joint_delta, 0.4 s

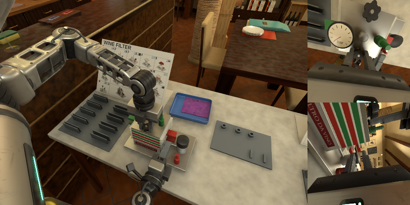R joints 4 11 -55 95 -85 -24 5, 426 80 96, 86 51 0, 1 0 100, 21. L joints 89 46 -102 115 84 -79 101, 391 167 149, 0 0 -100, 53 -85 0, 29. Torso joints 473. Base. Camera 192 -179 662, 40 59 -70, 82 -57 -1

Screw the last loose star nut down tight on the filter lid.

R500500500501502500497500 L513500483502504511014471
